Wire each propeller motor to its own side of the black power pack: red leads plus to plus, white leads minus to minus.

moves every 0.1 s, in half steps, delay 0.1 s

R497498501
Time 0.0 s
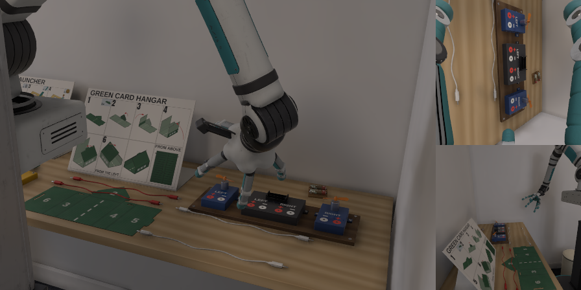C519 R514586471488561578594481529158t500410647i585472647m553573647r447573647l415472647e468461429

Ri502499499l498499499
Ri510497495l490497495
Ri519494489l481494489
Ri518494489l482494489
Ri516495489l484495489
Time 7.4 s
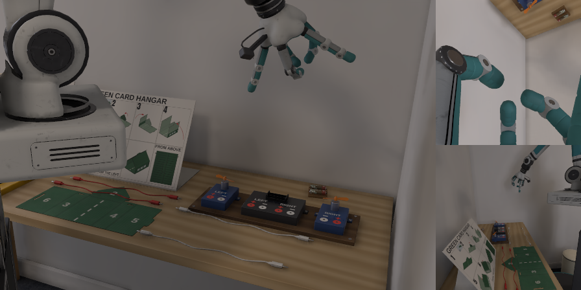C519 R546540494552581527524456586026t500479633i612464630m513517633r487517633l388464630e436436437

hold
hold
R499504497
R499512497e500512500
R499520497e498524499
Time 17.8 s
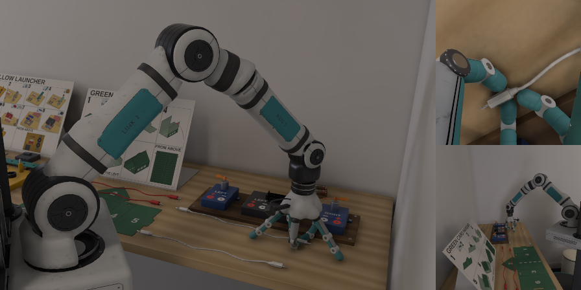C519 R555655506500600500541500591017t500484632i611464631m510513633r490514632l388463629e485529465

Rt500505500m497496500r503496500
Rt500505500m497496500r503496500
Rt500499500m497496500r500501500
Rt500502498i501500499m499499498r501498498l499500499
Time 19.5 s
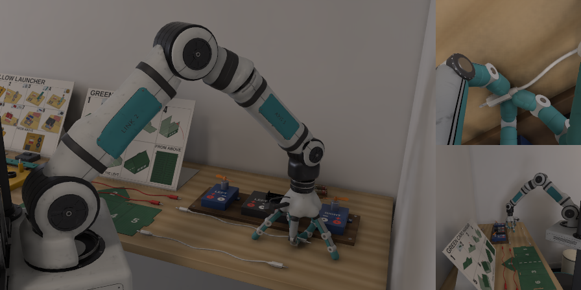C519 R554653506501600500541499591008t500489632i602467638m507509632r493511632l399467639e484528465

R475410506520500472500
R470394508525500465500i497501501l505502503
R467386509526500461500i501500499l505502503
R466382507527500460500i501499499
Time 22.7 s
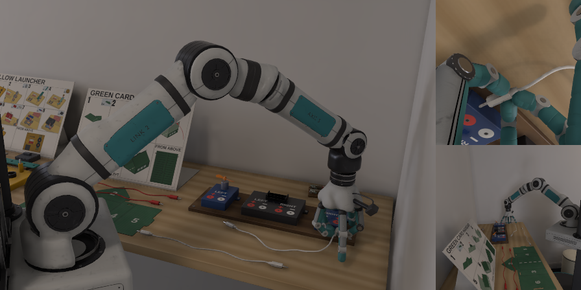C519 R577647502500600500408500538008t500489632i590471645m507509632r493511632l409471645e495538463

hold
hold
hold
hold
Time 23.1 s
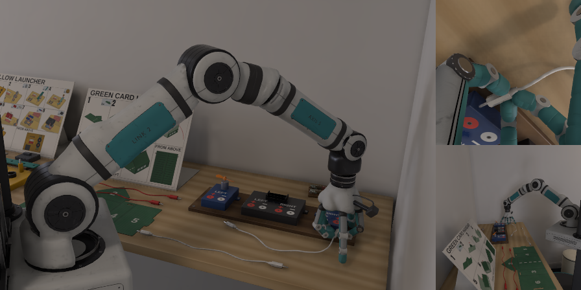C519 R578648503500600500407500538008t500489632i590471645m507509632r493511632l409471645e495539464

R501498503
R503496508499498502500
R503492508
R503486503
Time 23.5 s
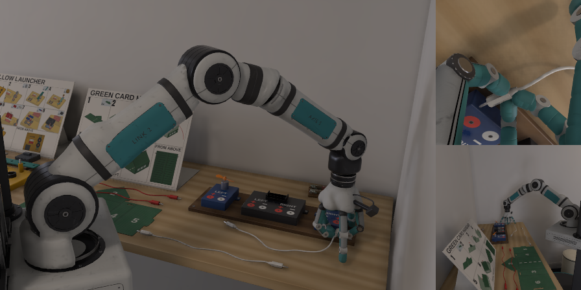C519 R578648504500600500407500537008t500489632i590471645m507509632r493511632l409471645e496540465

R501484503
R500482504
R500482504
R502482505503500499500
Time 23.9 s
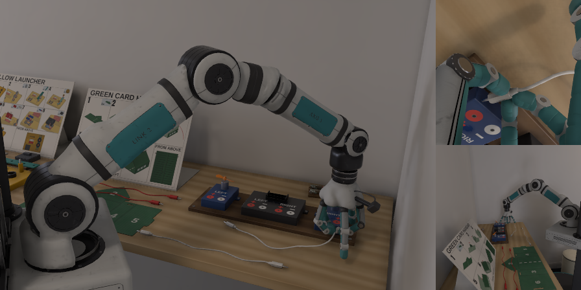C519 R578646504499600500407500537008t500488632i590471645m507509631r493511632l409471645e495539465

R504482506505500498500
R504482506508500497500
R503484508509500495500
R503486508511502494500
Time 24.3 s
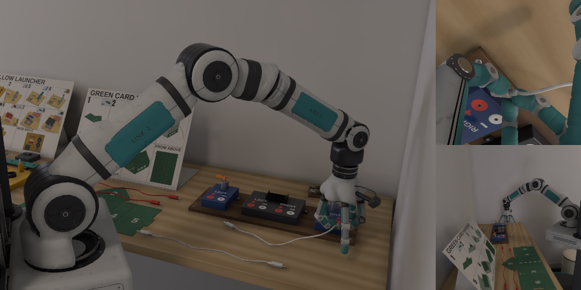C519 R579642505500600502407499537008t500488633i590471645m507509631r494512632l409471645e494538464

R503486508513500495500
R503486508513500495500
R505488509511500496500i499501500m497496498r502497498
R504490511508500497500t500505497m498497499r502498499
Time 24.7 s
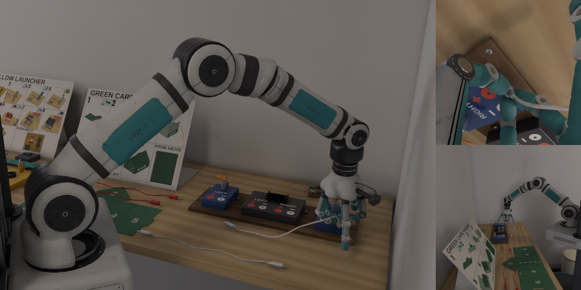C519 R580640508504599511407500537007t500488633i590471645m507509631r493509631l409471645e493535462

R505492513508500497500
R503492512t500504497m498496498
R501484503503500499500t500504497
R498476495
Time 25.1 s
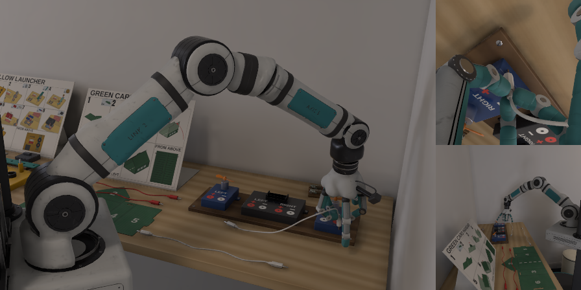C519 R581639511506599516407500537007t500490632i589471645m507510632r493509632l409471645e493535462

R497472492
R497474492
R498484495
Rr503497497
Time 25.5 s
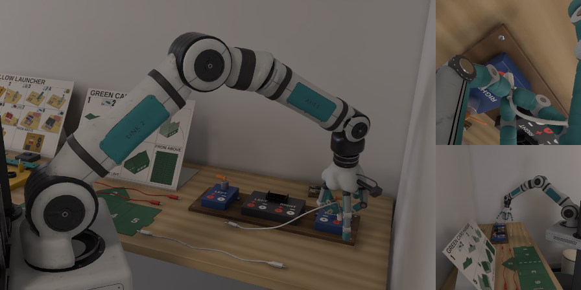C519 R581634510506598516407500537006t500490632i589471645m507510633r493510632l409471645e491533461

hold
Rr503496497
Rt500506496i501499500m496494496r504495496l500500499
R498492499500504500500t500509493i502499499m494492493r505493494
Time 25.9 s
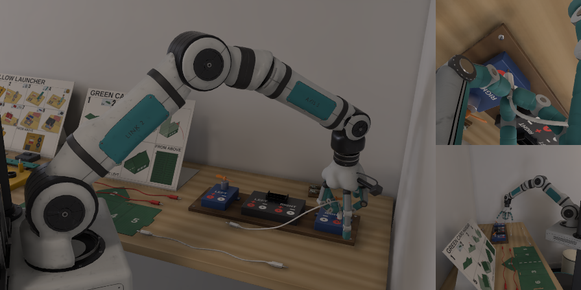C519 R581633510506599516407500537006t500490632i589471645m507510633r493509632l409471645e491532461

R497488501499512502500t500510492i501499500m493491492r506492493
R494486504500524504500t500511491m493490491r507491492l501500500
R491488505499536506500i499500501
R490490507500548509500t500512490m492490490r507491491l501500501
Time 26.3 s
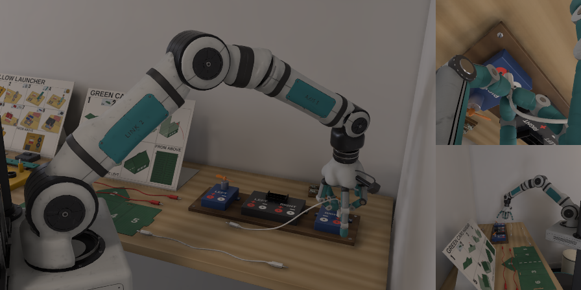C519 R580632511506599515411498545006t500490632i591470644m507509633r493509632l410471644e490532461

R491492509499558511500t500513489m492489490r507490491
R491496511499564511500
R491496511500564509500
R491496509500564509500
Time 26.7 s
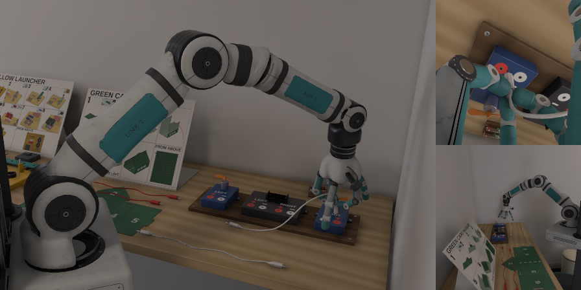C519 R578630513505599513437493577006t500490633i590471645m507509633r493509633l410471645e490532463

R491496509500566509500
R490496508500566509500
R490496508499564508500
R491496509499564508500
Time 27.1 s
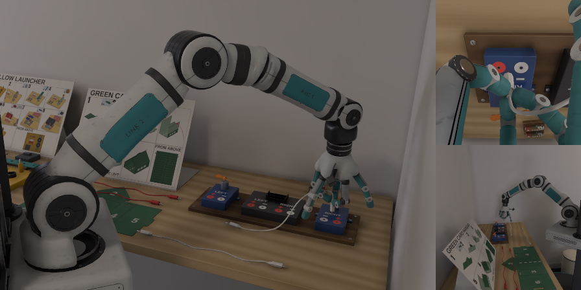C519 R577630515504599511480490598006t500490633i590471645m507509633r493509633l411471645e489532464

R491498509499566508500
R492496512499564508500
R493496515499560506500
R493498515500550504500
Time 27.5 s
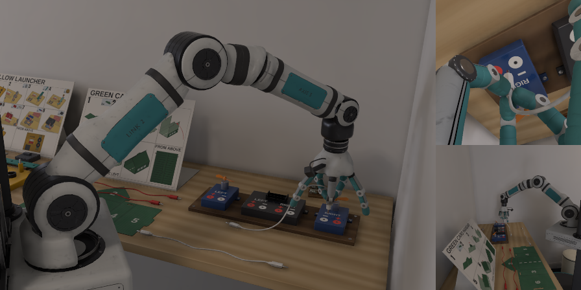C519 R575630518502600508528492596006t500490633i590471645m507509633r493509633l411471645e489533466

R495498511498538504500
R499498506499522502500
hold
R499498497
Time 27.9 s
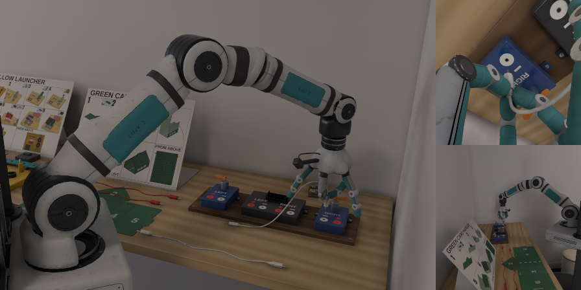C519 R574630521502600506554494584006t500490633i590471645m507509633r493509633l411471645e489535468

hold
R499496497500500500500
hold
R499498497
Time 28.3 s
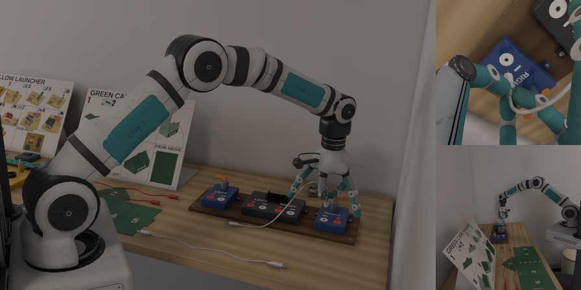C519 R574630521502600506554494584006t500490633i590471645m507509633r493509633l411471645e489535468

R499500497
R499504497
R499508497499500502500
R497510497
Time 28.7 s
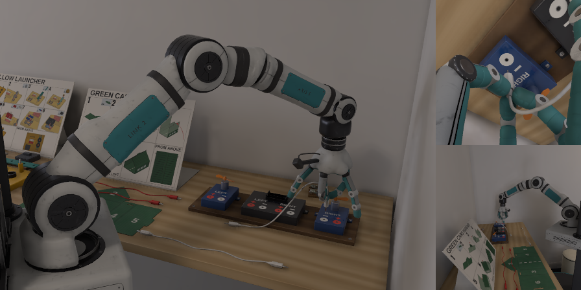C519 R574630521502600506554494584006t500490633i590471645m507509633r493509633l411471645e490535468

R497510497497500501500
R499510497
R498510499
R498510499
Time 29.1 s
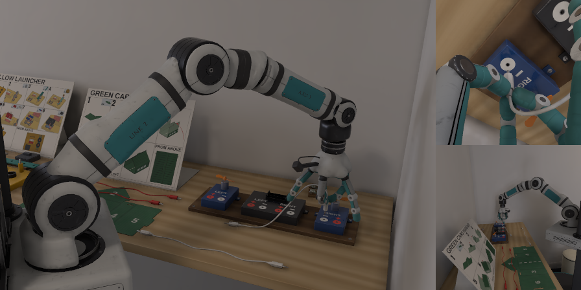C519 R574633520501600504554496584006t500490633i590471645m507509633r493509633l411471645e490536469

R499508497
R499510497499500502500
R497510497
R498510499
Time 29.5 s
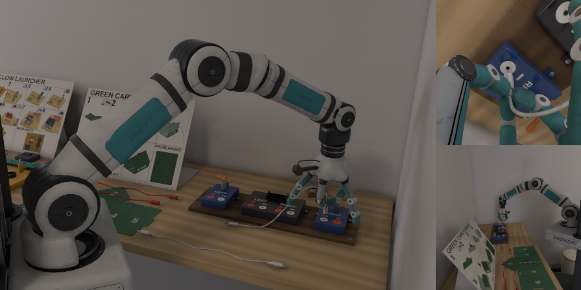C519 R574635520500600504554496584006t500490633i590471645m507509633r493509633l411471645e491537469

R499508497
R499510497
R497512497
R497514497
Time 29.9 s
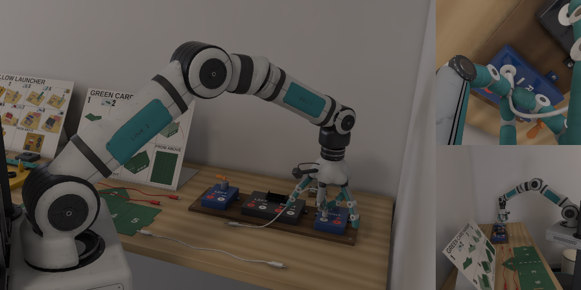C519 R574637520500600504554496584006t500490633i590471645m507509633r493509633l411471645e492538470

R497514497
R497516497
hold
hold
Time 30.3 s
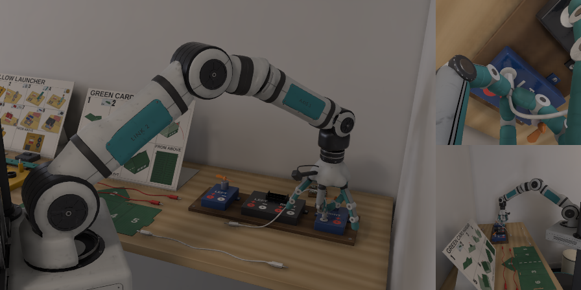C519 R574639520500600504554496584006t500490632i590471645m507509633r493509632l411471645e492538470

hold
R494514495
R492514494
R496510494
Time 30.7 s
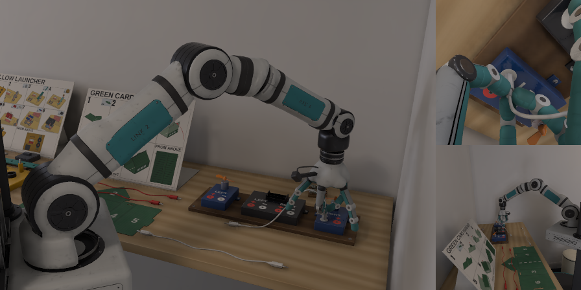C519 R574640520500600504554496584006t500490633i590471645m507509633r493509632l411471645e492539470

R501508494
R503508497
R502506501
R497506501
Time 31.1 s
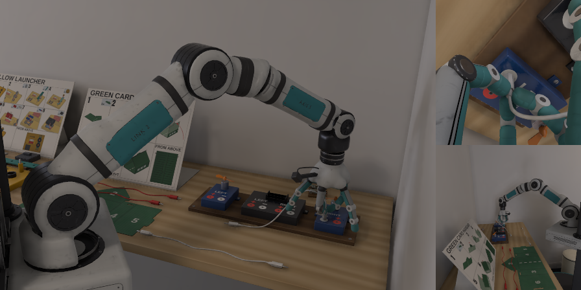C519 R574640520500600504554496584006t500490632i590471645m507509633r493509633l411471645e492539470

R493506501
R493506497
R493506492
R496506494
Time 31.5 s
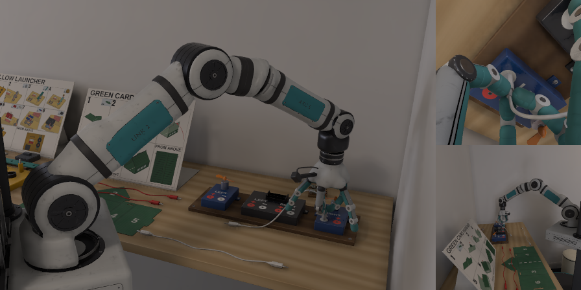C519 R574640521500600504555496584006t500490632i590471645m507509633r493509633l411471645e492539470

R500506496
hold
hold
hold
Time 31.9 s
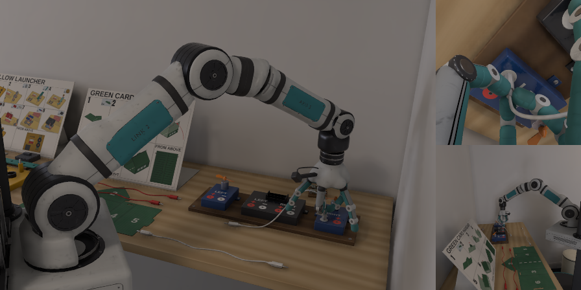C519 R574640520500600504554496584006t500490633i590471645m507509633r493509633l411471645e492539470

R497504497
R497502497t500510492m494491492r506493493
Rt500503498m498497498r502497498
Rt500499500m500501500r500501500
hold
Rt500498500m501501500r499501500
Rm501501500r499501500
Rt500496500m502503500r498503500
R499498497t500493500i508498496m505506500r495507500l492497496
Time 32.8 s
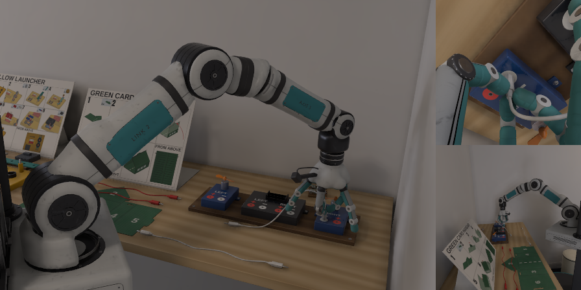C519 R574640520500600504554497584009t500488633i590471645m507510633r492510632l411471645e492539470

Rt500492500i513496492m507509500r494510500l487496492
Rt500494500i516495489m504505500r497506500l484495490
Ri515495489r499502500l487496491
Ri511496491l489496492
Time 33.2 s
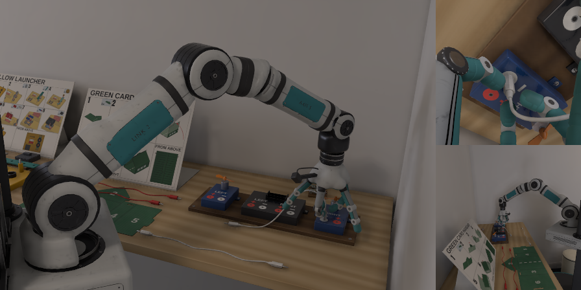C519 R574640520500600504554497584026t500480633i600467639m513517632r487518632l400468639e492539470

R499496497t500497500i507498494m501501500r499501500l492497494
R499488497t500494500i504499497m503504500r497504500
R499476497499500497500t500491500m505507500r495507500
R497458497501502492500t500490502m506509502r494508502l499500499
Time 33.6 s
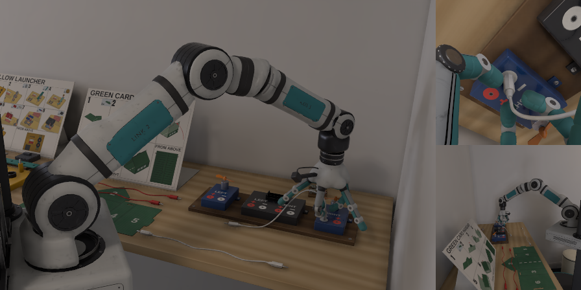C519 R574639520500600504554497584030t500477633i611464630m514519632r486519632l388464630e492538470

R495446498507502484500t500491504m505508504r494508504l498500498
R495438496516500470500r496505504
R494438493523500460500
R489442491526500453500t500499500l497499497
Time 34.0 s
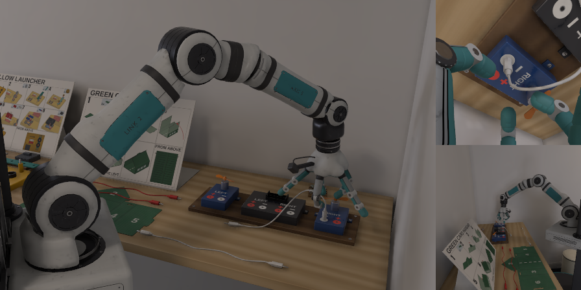C519 R574629520513599509554485583052t500466636i612464630m520528636r480527635l389464631e484529466

R480452486527498451500i500500499
R459466479522494457500
R438478472512490468500t500502498m499499498r501499498l498499498
R413494465501486483500t500507496m497496496r503496496
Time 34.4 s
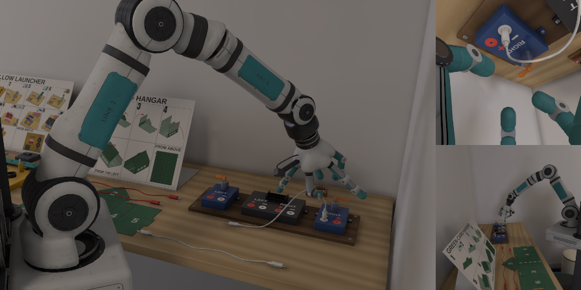C519 R570619518544586527542454578053t500465636i612464630m520528636r479528636l389464631e467514456

R396506459493482497500t500510497m496493497r505493497
R388516462487480505500t500510498m494491498r506492498
R389526474482480511500m497495499r504495499
R397540499475480522500m497496500r503496500
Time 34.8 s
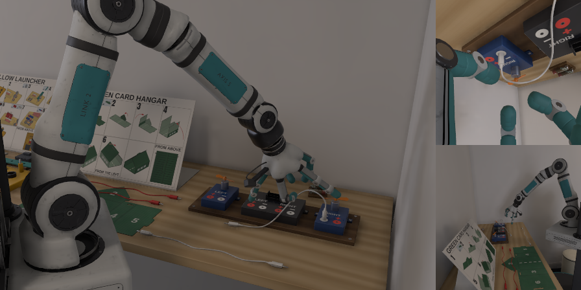C519 R549620511546584530529454584038t500474633i612464629m516522633r484522633l388464630e452507447

R410552525469478530500t500502500m498497500r503497500
R425564549465478539500t500504499i500500501m499498499r501498499l500500499
R436570563464480545500t500500501m499499500r501499500
R448564562468482542500t500501499m498498499r501498499
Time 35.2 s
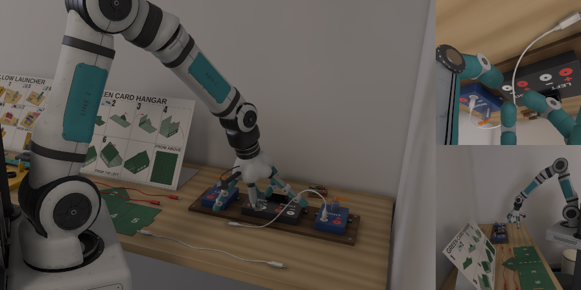C519 R529631515525595516522478595028t500478632i613463629m513518633r487518633l388464630e452508452

R459550547476486533500t500504497i495502505m496495497r504495497l501500500
R476526524489492519500t500501500i499500500m500499500r500499500l496499497
R490506507t500499501i501500499l494498494
R498496499501500503500
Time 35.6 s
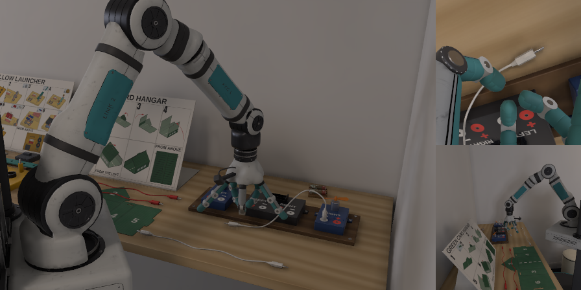C519 R520642524501600500514500599021t500481630i611464631m511515631r489515631l393465634e463516467

Ri503499497l496499496
R501500498500500500500i503499497l498499498
hold
R495498498500498500500
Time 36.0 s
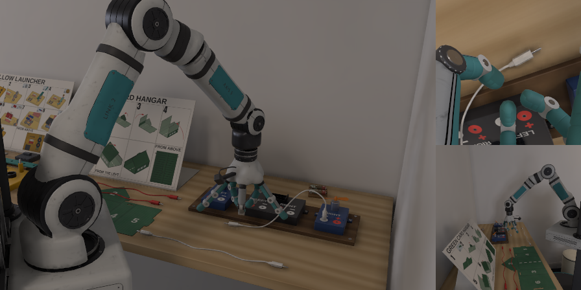C519 R520642525500600500514500599026t500479632i611464631m513517632r487517632l390464632e463516467

R478494499500490504500l496499496
R457490502499480511500
R427490506501464518500i503499497
R402496508504452526500
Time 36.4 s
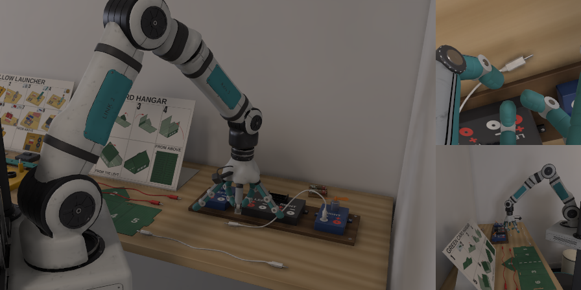C519 R515641525496600500507501600026t500479632i611464631m513517632r487517632l390464632e462516467

R395510509505448527500
R404526507506452525500
R432532504505466518500
R464528501504482511500
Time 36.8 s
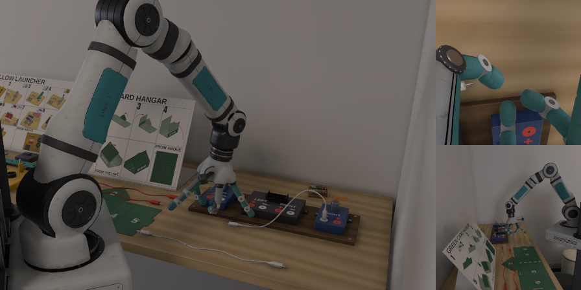C519 R494643527479598498472496596026t500479632i612464630m513517632r487517632l390464632e459515468

R486518498
R495508496501498503500
R498500495
R498498490
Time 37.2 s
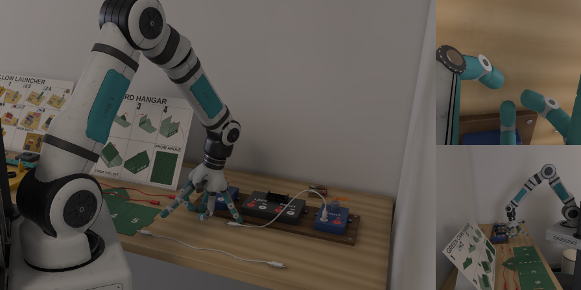C519 R489648527475597498464493593026t500479632i612464630m513517632r487517632l390464632e460516471

R493498481
R491498476
R489496475
R492492479
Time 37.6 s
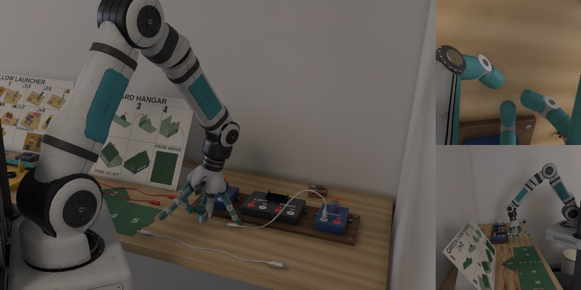C519 R488648524474597498464493593026t500479632i612464630m513517632r487517632l390464632e459515469

R502480486501504498500
R518470495498510495500
R547472497494526489500
R574482496493540481500
